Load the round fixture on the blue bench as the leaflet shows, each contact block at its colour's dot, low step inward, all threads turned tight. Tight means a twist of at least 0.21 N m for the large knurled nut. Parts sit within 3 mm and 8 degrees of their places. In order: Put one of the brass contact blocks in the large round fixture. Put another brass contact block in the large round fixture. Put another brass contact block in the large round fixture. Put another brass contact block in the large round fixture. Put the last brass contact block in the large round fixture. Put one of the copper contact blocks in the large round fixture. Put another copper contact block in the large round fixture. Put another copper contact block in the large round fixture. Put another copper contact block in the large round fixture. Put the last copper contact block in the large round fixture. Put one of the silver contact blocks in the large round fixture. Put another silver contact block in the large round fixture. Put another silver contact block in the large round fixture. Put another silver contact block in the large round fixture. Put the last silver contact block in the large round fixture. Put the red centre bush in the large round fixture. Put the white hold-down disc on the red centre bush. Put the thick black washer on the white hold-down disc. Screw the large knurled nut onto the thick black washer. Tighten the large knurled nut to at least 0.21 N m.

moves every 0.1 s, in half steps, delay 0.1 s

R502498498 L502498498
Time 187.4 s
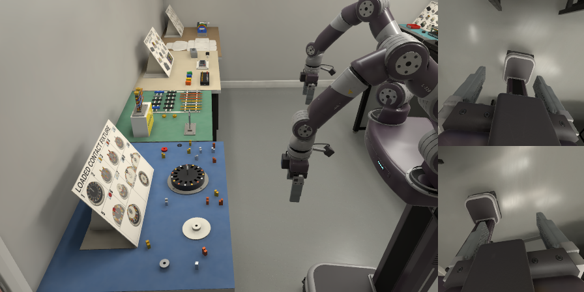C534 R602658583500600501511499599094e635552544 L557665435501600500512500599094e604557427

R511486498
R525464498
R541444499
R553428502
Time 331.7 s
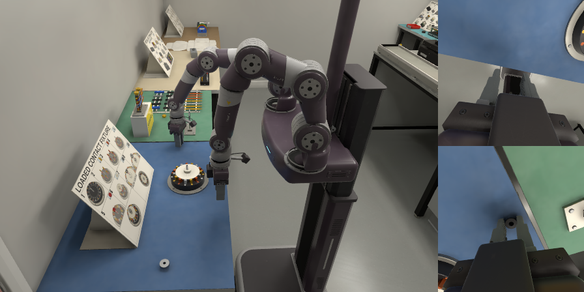C534 R451716575500600500529500596023e492604563 L501691458500600500494500600041e522567454

R521442422
R525444405
R525450397
R526456395
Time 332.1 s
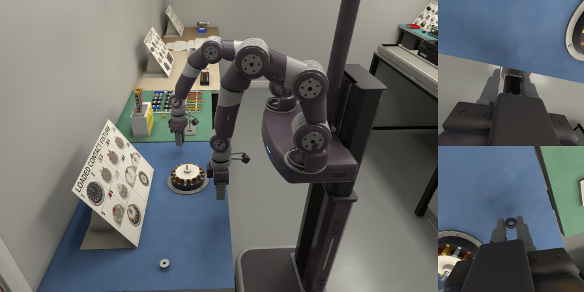C534 R455704558499600501529500596023e495591554 L501691457500600500494500600041e522567454

R527460393
R527464391
R527466391
R527470391
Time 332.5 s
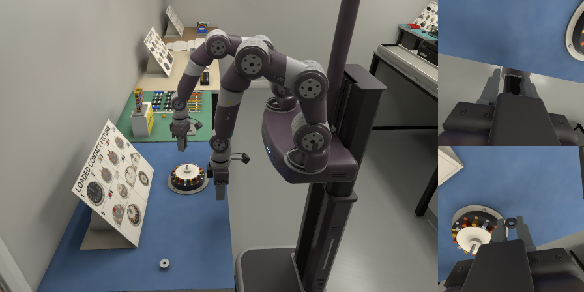C534 R460696536500600501529500596023e499582539 L501691457500600500494500600041e522567454

R525476392
R523486404
R519492420
R515502446
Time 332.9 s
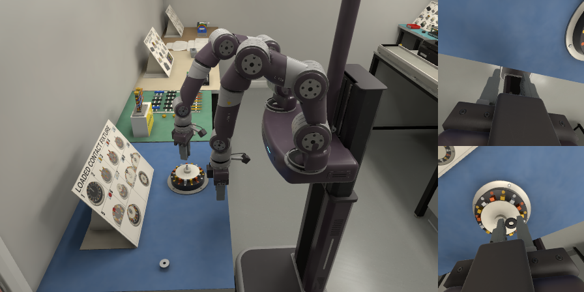C534 R465692514500600500529500596023e504578526 L501691457500600500494500600041e522567454

R509508467
R505506485
hold
R502500501
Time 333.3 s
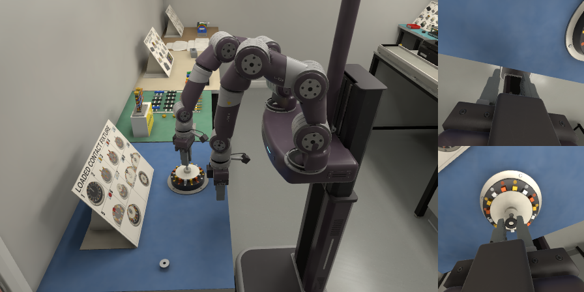C534 R466694508500600500529500596023e504579521 L501691457500600500494500600041e522567454

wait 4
R501498503
hold
hold
hold
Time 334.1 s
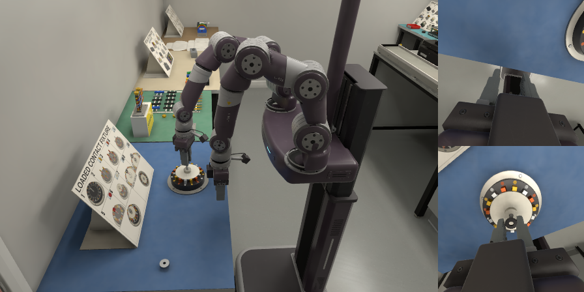C534 R466694508500600500529500596023e504579521 L501691457500600500494500600041e522567454

R502502501
R503506499
R504508499
R504508501
R502508501
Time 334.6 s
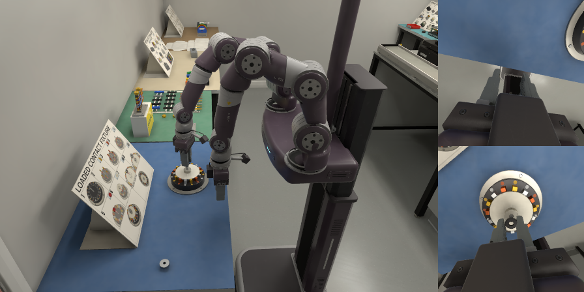C534 R466695508500600500529500596023e504580521 L501691457500600500494500600041e522567454

R502506501
R502504501
R502506501
R502508501
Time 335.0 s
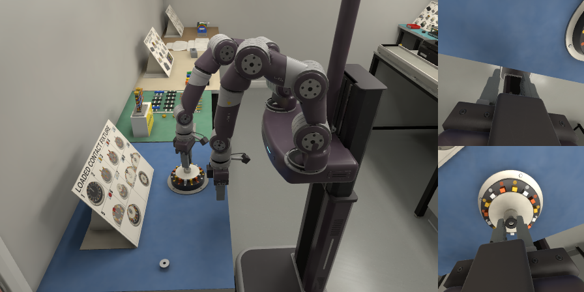C534 R466697508500600500529500596023e503581521 L501691457500600500494500600041e522567454

R502508501
R502506501
R502506501
R502508501
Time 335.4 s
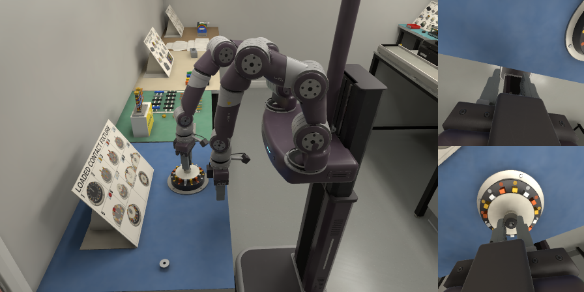C534 R466699508500600500529500596023e502583521 L501691457500600500494500600041e522567454

R502508501
R502508501
R502508501
R502506501
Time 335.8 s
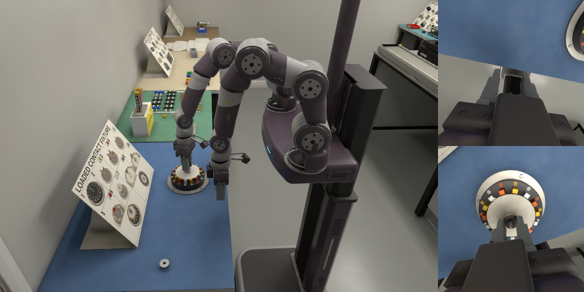C534 R466701508500600500529500596023e502584520 L501691457500600500494500600041e522567454

hold
hold
R502500501500500500510
hold
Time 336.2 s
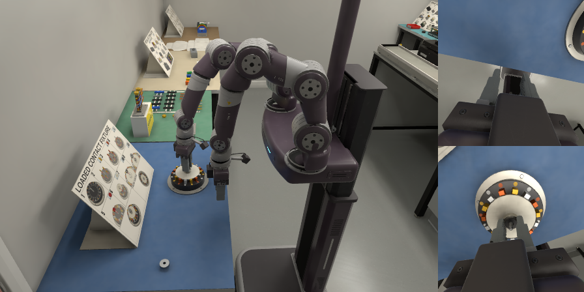C534 R466702508500600500529500596023e501585520 L501691457500600500494500600041e522567454

hold
hold
R502486501 L496500492500498500508
R502464501 L481502474500496500500
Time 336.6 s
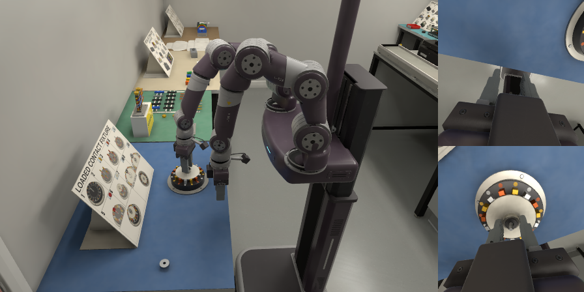C534 R466702508500600500529500596033e501585520 L501691457500600500494500600041e522567454

R506444513 L461506453500492500500
R512432538 L442512429500484500500
R521438569 L429516412499476502500
R530460597 L423518405497472501500
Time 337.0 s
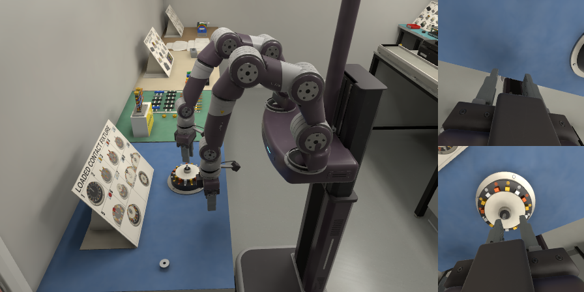C534 R467690513499600499529501596033e506577524 L490693445501600501485499599049e517570448

R536482616 L423520405497470501500
R537494625 L421522405497468501500
R537502625 L423526405497468501500
R539506626 L423530403497470501500
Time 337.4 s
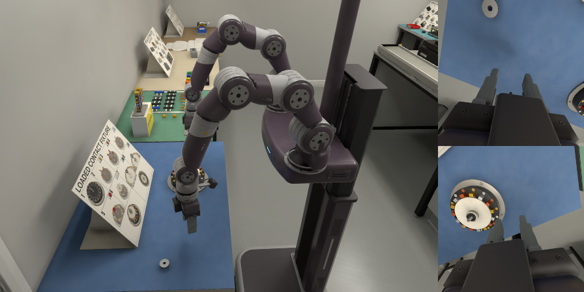C534 R474686538500600499529501596033e510569538 L473698425501600501463499593049e509579435

R535508618 L430536410497474501500
R533512607 L440540424497478503500
R528514584 L456540444497484503500
R519516555 L473534467
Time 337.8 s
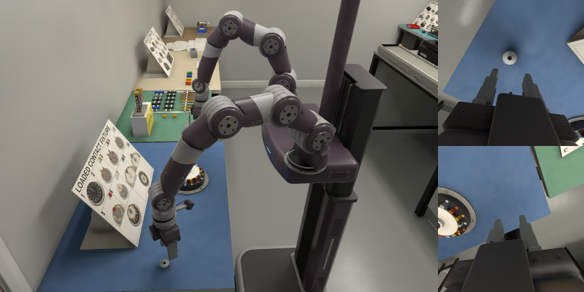C534 R481688562500600499529501596033e513569553 L459707408501600501447500585049e501594424

R510514531 L488524485499496502500
R506508513 L498512495
hold
hold
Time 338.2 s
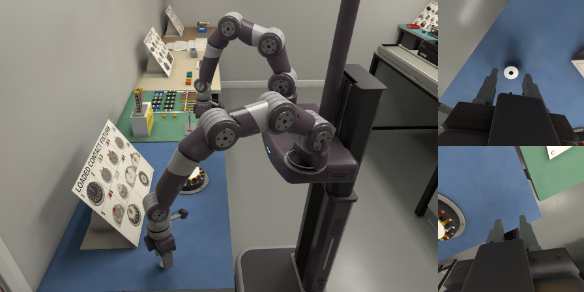C534 R483691567500600500529500596033e512571558 L456711405501600501445500583049e499601421

hold
L502510501
L502522501
L500524500
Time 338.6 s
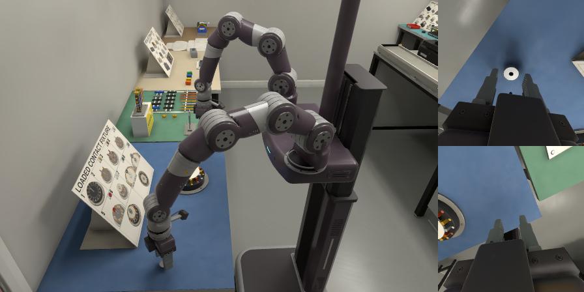C534 R483691567500600500529500596033e512571558 L456713405500600500445500583049e499602421

L502522501
L502514501
L502510501
hold
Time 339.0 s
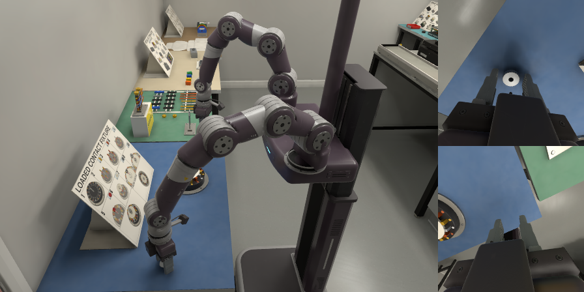C534 R483691567500600500529500596033e512571558 L456717405500600500445500583049e498606421

hold
L502498501499500502460
L502498501500500500460
L502498501500500500460
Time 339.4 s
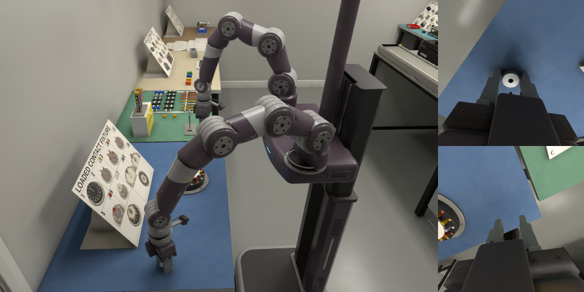C534 R483691567500600500529500596033e512571558 L456718405500600500445500583031e498606421

hold
hold
hold
L504480514
L506464532
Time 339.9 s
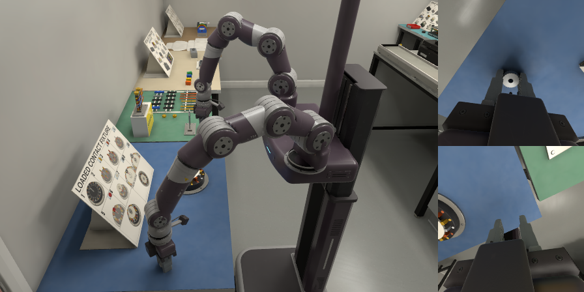C534 R483691567500600500529500596033e512571558 L456718405500600500445500583031e498607421

L509454565
L512452593500498500500
L512452610
L513458615501498498500
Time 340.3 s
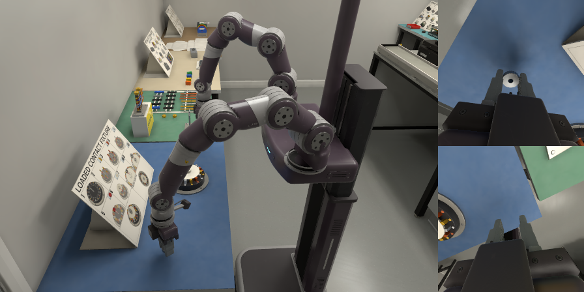C534 R483691567500600500529500596033e512571558 L458709417499600499444500583031e499596429

L514464617503496497500
L514468617503496499500
L514470617
L516472620503498499500
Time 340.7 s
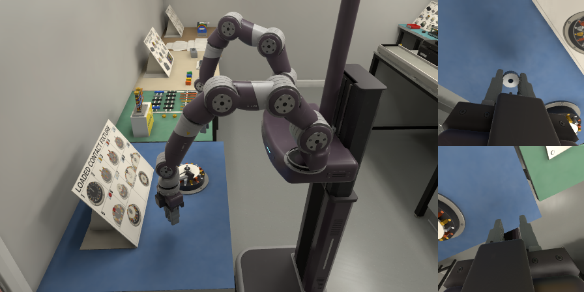C534 R483691567500600500529500596033e512571558 L460702442500600499442501582031e501587444

L515474622503496499500
L515476622
L514476619502496501500
L514478619
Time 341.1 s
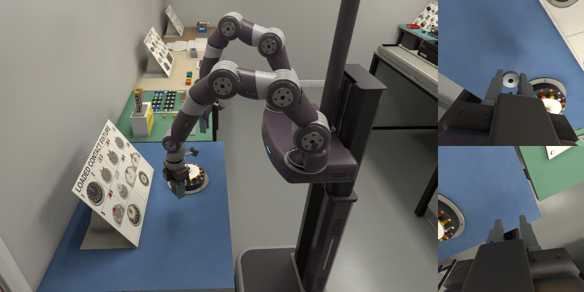C534 R483691567500600500529500596033e512571558 L463696467500600499441501580031e504583460

L515482622503498499500
L514486619503498499500
L514492606
L511498591502498501500
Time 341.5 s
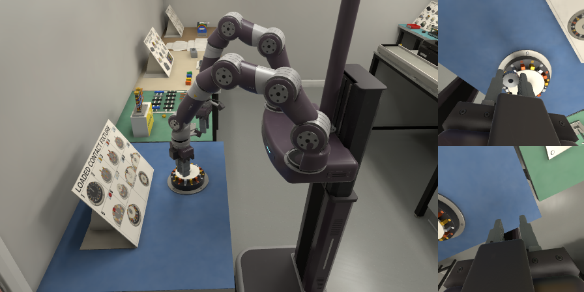C534 R483691568500600500529500596033e512571558 L466693493500600499439501579031e508583474

L510504563
L506508536
L503506516
hold
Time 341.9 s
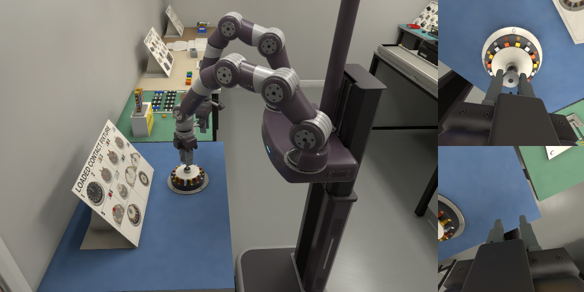C534 R483691568500600500529500596033e512571558 L467693507500600499438501579031e509586482

L503498499502500501500
hold
hold
hold
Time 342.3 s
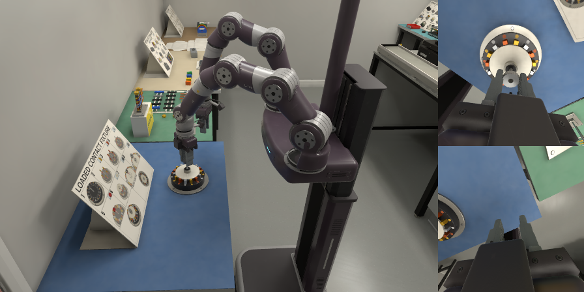C534 R483691568500600500529500596033e512571558 L467694508500600500438500578031e509586483

L501502498
L501506498
L503508497
L503508497
L503506499
